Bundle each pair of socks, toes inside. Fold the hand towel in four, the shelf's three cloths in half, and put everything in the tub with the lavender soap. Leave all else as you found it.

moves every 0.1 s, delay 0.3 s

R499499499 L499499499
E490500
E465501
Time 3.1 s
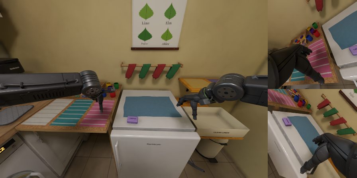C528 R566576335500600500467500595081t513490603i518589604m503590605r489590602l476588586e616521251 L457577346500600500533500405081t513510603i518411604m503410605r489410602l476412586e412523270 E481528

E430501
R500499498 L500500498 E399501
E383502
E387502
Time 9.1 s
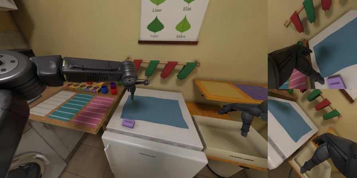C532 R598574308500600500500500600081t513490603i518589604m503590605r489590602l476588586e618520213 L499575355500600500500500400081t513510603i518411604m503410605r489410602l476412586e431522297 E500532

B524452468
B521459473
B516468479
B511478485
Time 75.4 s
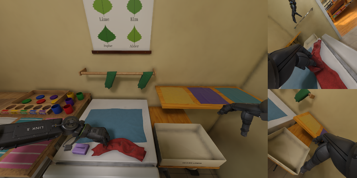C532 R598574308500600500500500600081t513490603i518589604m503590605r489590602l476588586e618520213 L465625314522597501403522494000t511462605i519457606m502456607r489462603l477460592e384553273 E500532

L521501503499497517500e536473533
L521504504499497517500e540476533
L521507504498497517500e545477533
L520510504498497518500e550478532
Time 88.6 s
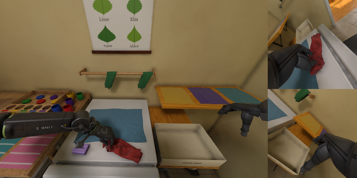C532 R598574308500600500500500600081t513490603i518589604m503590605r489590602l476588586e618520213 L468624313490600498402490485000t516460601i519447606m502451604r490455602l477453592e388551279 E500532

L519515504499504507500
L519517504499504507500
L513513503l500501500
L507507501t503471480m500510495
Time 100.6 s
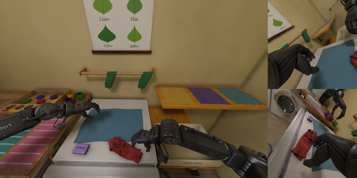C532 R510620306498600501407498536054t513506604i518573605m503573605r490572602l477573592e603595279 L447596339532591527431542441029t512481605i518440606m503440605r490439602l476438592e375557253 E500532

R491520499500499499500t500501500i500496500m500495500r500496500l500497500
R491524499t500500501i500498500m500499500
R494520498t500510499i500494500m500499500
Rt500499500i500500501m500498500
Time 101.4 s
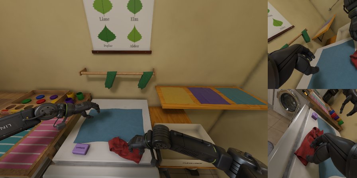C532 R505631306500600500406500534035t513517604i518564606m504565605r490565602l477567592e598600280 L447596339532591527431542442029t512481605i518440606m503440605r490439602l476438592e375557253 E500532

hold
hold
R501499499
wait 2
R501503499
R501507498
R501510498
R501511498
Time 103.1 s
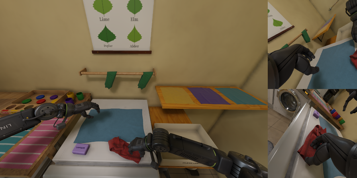C532 R505636306500600500406500534038t513514604i518564605m503564605r490565602l477567592e598602278 L447596339532591527431542442029t512481605i518440606m503440605r490439602l476438592e375557254 E500532

Rt500506500i500498500m500500501r500496500l500496500
Rt501519496i500491498m500496499r500495500l500494500
Rt503530491i500484497m500492499r500495500
Rt503527490i500484496m500492498r500496500l500496500
Rt501515495i500489498m500493499r500495500l500495500
Rt500500501i500496500m500497500r500494500l500494500
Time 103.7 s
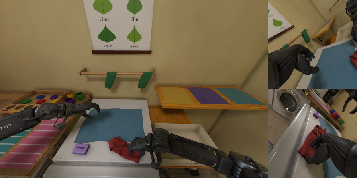C532 R505636306499600500406499534024t513525603i518560604m503562604r490561602l477562592e599602278 L447596339532591527431542442029t512481605i518440606m503440605r490439602l476438592e376557254 E500532

Rt499498502m500499501r500496500l500496500
Rt499492503i500500501m500501501r499500500l500500499
Rt499488504i500502501m500501502r500502500l500502500
Rt499488504i500503502
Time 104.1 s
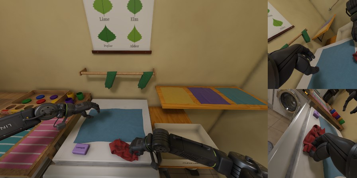C532 R505636306499600500406499534004t514538599i518553604m503555603r490556602l477557592e599602278 L447596339532591527431542442029t512481605i518440606m503440605r490439602l476438592e375557254 E500532

Rt499494502i500503501m500503501r500498500l500498500
Rt500508498i500498500m500499500r500495500l500495500
Rt502519494i500493498m500497499
Rt501514496i500495499
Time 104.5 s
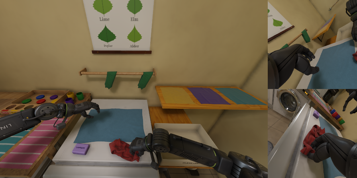C532 R505636306499600500406499534014t513527604i518553604m503555604r490556602l477558592e599602278 L447596339532591527431542442029t512481605i518440606m503440605r490439602l476438592e375557254 E500532

Rt502518492i499491497m500496499r500498500l500498500
Rt503523487i499486494m500493498
Rt504527483i499483493m500492498r500498500
Rt505528482i499482492m500492497l500499500
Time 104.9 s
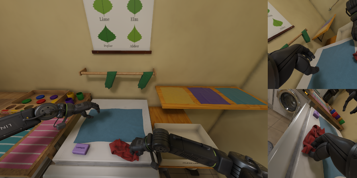C532 R505636306499600500406499534004t513535602i518551604m503553604r489551602l477553592e599602278 L447596339532591527431542441029t512481605i518440606m503440605r490439602l476438592e376557254 E500532

Ri499481492m501492497l500498500
Rt506528482i501480492m501491497r500499500
Rr500499500
Rr500498500l500499500
Rt506529481i501479491m500490496l500498500
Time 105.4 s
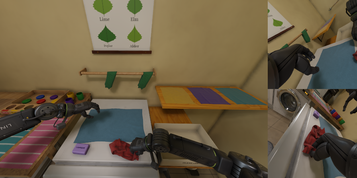C532 R505636306499600500406499534001t511538601i513551604m503551604r490549602l477551592e599602278 L447596339532591527431542442029t512481605i518440606m503440605r490439602l476438592e376557254 E500532

Ri500478491r500498500
hold
hold
Rt506530480i501478490m501490496
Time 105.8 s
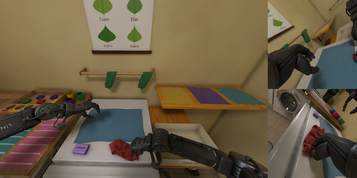C532 R505636306499600500406499534001t512538601i516551605m503551604r490547602l476549592e599602278 L447596339532591527431542442029t512481605i518440606m503440605r490439602l476438592e375557254 E500532

hold
R501501499
R500495499m501489496r500499500l500499500
R499488499
R497482500i497478490
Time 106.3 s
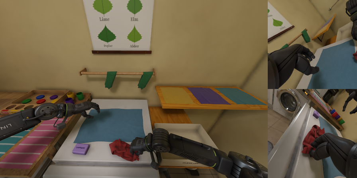C532 R505636306499600500406499534000t513539601i519551605m503551604r489546602l476548592e599602278 L447596339532591527431542442029t512481605i518440606m503440605r490439602l476438592e375557254 E500532

R496479500i497477490r500499500
R494480500
R493483501500499499500t506529480i497477489l501499500
R490485503499499498500t506530480m502488495r500499500e489489518
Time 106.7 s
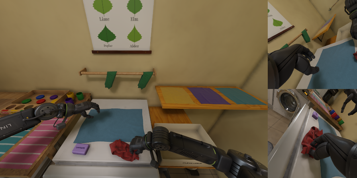C532 R505632306500600500406500534000t513539601i519551605m502551605r489545602l476547592e598601279 L447596339532591527431542441029t512481605i518440606m503440605r490439602l476438592e375557253 E500532

R488486504499500497500e487483523
R485487505499500497500l500499500e485478526
R483488506499500497500i497476489e483476527
R482490507499500497500m500487494e481477525
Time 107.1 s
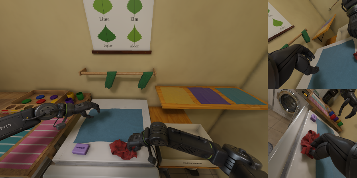C532 R502626307501600500406501533000t513539601i519551606m503551605r489544602l477546592e595599283 L447596339532591527431542441029t512481605i518440606m503440605r490439602l476438592e375557253 E500532

R481492507498500496500e479476525
R481494506499500496500t506531479r500499500e478475523
R481496506499500496500i498476488e478476521
R482499506499499495500e478482517
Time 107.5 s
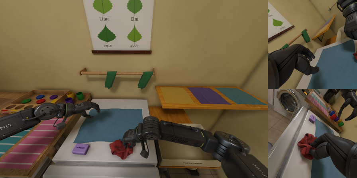C532 R495622309506600498406506533000t513539602i518551606m504550606r489544602l477545592e588590294 L447596339532591527431542441029t512481605i518440606m503440605r490439602l476438592e375557253 E500532

R482501505498499495500e476483516
R482503505498499495500i498475488e475482515
R482504505498499495500l500499500e474485513
R482506505499499495500e474491510
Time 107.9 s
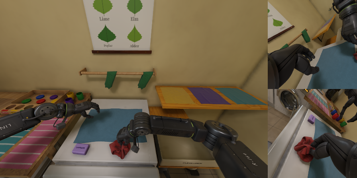C532 R490622311511599496406511533000t513539602i518551606m504551606r489543602l477545592e583584299 L447596339532591527431542441029t512481605i518440606m503440605r490439602l476438592e376557253 E500532

R482508505498498495500e473491509
R482510505499498494500t506531478e472489509
R483511505499499495500e472489508
R488508503499499496500
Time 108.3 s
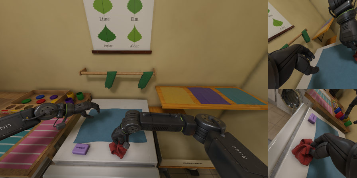C532 R484624313517598494407518531000t513539602i519551606m504551606r489543602l477545592e574579303 L447596339532591527431542441029t512481605i518440606m503440605r490439602l476438592e376557253 E500532

R494504501
hold
hold
hold
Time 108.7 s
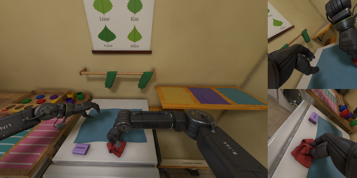C532 R479627315523597492407524529000t513539602i519551606m504550606r489543602l477544592e566576306 L447596339532591527431542441029t512481605i518440606m503440605r490439602l476438592e376557253 E500532

hold
hold
hold
hold
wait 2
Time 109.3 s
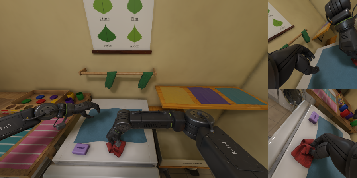C532 R478627315523597492407524529000t513539602i519551606m504550606r489543602l477544592e565576306 L447596339532591527431542442029t512481605i518440606m503440605r490439602l476438592e376557253 E500532

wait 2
R498500500499499497500
R494502501498498493500e481490504
R491503501498497490500e472481506
R490503501498497489500e468476506
R491503502498497488500e468477504
R492502502497497489500e468482502
R495501501498497492500e478491500
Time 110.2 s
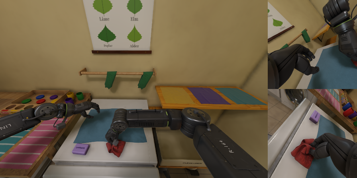C532 R477628315529595491409530527000t513539602i519551606m504550606r489543602l477544592e560573307 L447596339532591527431542441029t512481605i518440606m503440605r490439602l476438592e375557253 E500532

hold
hold
hold
hold
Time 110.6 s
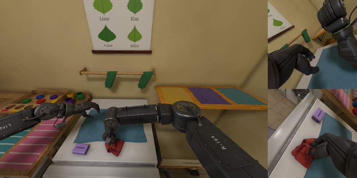C532 R474629316542590490413543522000t513539602i519551606m504550606r489543602l477544592e550566308 L447596339532591527431542441029t512481605i518440606m503440605r490439602l476438592e376557253 E500532

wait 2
Rt505529480i498477489m500488494l500501500
Rt503516491i498486494m500494497r500505500l499505500
Rt501494500i499499498m500502499r500510500l500511500
Rt500483503i500505500m501506500r500514500l500513500
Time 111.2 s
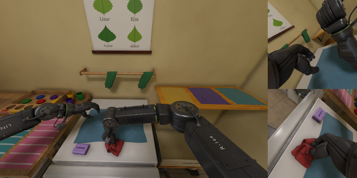C532 R474629316542590490413544522000t513539602i519551606m504550606r489543602l477544592e549567308 L447596339532591527431542442029t512481605i518440606m503440605r490439602l476438592e376557253 E500532

Rt501481503i500506500m501507500r500510500l501507500
Rt500483502i500506500l500505500
Rt500494500i500503500m500502500l500502500
Rt499500500i500501500
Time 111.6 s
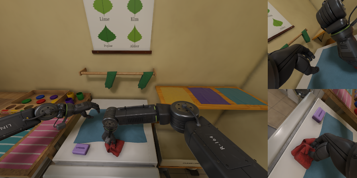C532 R474629316542590490413544522016t513526604i518554605m504555605r489556602l477557592e549567308 L447596339532591527431542442029t512481605i518440606m503440605r490439602l476438592e376557253 E500532

Rt500503500
Rt500502500m500499500
hold
hold
hold
